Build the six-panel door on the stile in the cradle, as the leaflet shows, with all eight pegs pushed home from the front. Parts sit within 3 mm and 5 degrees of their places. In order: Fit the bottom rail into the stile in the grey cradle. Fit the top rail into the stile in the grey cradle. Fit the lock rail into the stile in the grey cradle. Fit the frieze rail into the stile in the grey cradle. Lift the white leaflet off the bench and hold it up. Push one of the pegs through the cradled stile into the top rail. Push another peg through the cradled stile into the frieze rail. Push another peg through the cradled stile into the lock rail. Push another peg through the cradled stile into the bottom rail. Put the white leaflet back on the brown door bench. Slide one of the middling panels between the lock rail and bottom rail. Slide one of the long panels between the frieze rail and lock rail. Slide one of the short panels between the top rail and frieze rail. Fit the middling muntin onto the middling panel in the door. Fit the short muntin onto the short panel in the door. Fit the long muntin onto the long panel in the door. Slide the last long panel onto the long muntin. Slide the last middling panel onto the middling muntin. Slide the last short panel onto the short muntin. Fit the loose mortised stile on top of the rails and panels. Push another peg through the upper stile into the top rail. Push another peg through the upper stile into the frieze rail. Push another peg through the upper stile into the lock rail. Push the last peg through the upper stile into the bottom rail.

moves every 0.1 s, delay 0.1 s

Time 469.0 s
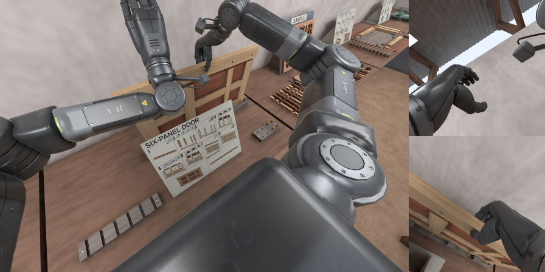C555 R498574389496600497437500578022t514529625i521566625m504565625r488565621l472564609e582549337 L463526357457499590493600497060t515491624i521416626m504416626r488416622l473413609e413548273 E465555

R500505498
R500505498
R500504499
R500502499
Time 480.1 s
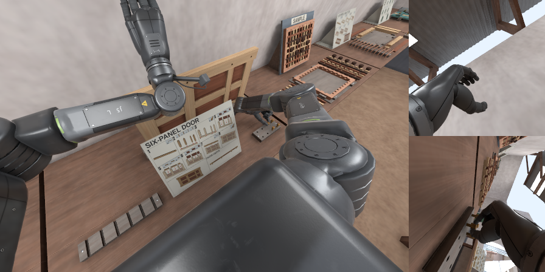C555 R593654382564557449562500578005t515532624i516560626m506544574r490541566l479539560e576574336 L463527357457499590493600498060t515491624i521416626m504416626r488416622l473413609e413549273 E465555

Rt501508498l501501497
Rt501508498i501492498m500500497r500500497
Rm500500497r500500497l501500497
Rm500500497l500500498
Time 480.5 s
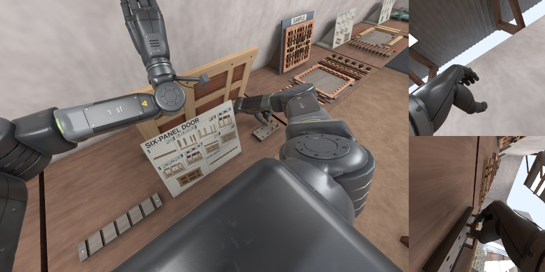C555 R593654382564557449562500578003t515534624i516559625m506544571r490541562l479540557e576574336 L463527357457499590493600498060t515491624i521416626m504416626r488416622l473413609e413549273 E465555

Rm500500497r500500497l500500498
Rm500500497r500500497l500500498
hold
Rm500500497r500501497l500501498
R499497499
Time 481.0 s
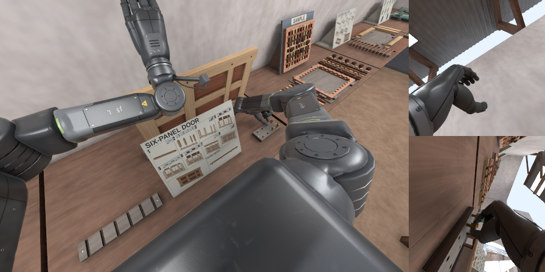C555 R593654382564557449562500578003t515534624i516559626m506544567r490540559l479540553e576574336 L463527357457499590493600498060t515491624i521416626m504416626r488416622l473413609e413549273 E465555

R499492498m500500497
R500486499m500501498r499501499l500501499e506488501
R500481499
R500474499
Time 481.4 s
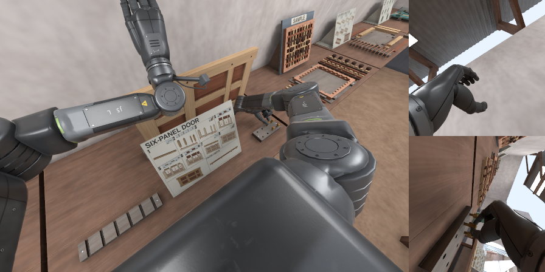C555 R593651382564557449562500578003t516534624i516559626m506545564r490542557l478541552e578572336 L463527357457499590493600498060t515491624i521416626m504416626r488416622l473413609e413549273 E465555

R500466499
R500463498503501503500
R500466497507502507500
R501470497511503511500
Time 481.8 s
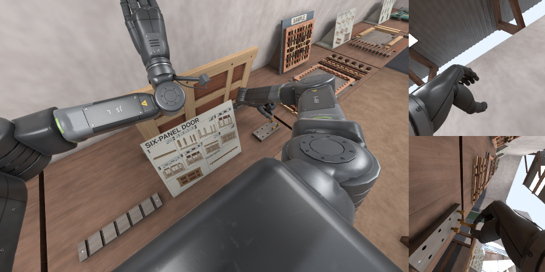C555 R593638382563559449563500578004t516534624i516559626m506545563r490542556l478541551e584564334 L463526357457499590493600498060t515491624i521416626m504416626r488416622l473413609e413549273 E465555

R500473498513504513500
R499474499513504514500
R498473501513504514500
R497472503513503514500
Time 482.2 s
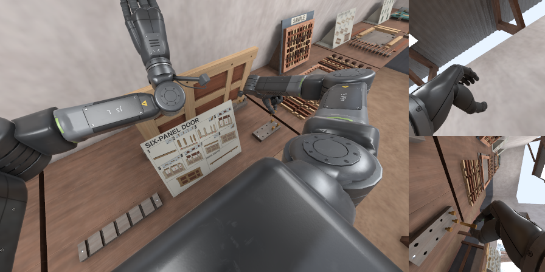C555 R593628382551574457566498575004t516534624i516559626m506545563r490542556l478541551e596556327 L463526357457499590493600498060t515491624i521416626m504416626r488416622l473413609e413549273 E465555

R495470505514504514500
R494469506514504514500
R493467508514504514500
R493467510513503514500
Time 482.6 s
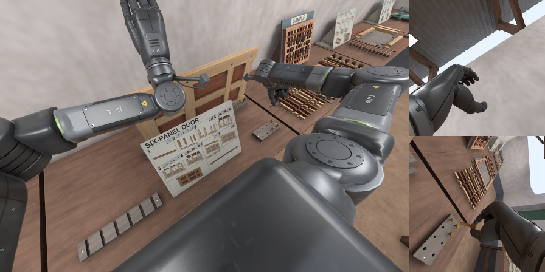C555 R590615385530591473570498571004t516534624i516559626m506545563r490542556l478541551e604551319 L463526357457499590493600498060t515491624i521416626m504416626r488416622l473413609e413549273 E465555

R492466512513503514500
R491466513514504515500
R490465514514504515500
R489466515514504514500
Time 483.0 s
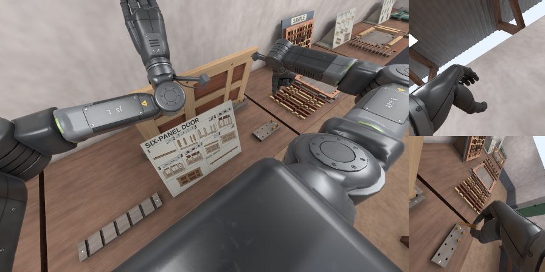C555 R586602391510599490574500567004t516534624i516559626m506545563r490542556l478541551e609548314 L463526357457499590493600498060t515491624i521416626m504416626r488416622l473413609e413549273 E465555

R487466516514503514500
R487466518514503514500
R487466519514504514500
R485469521514504514500
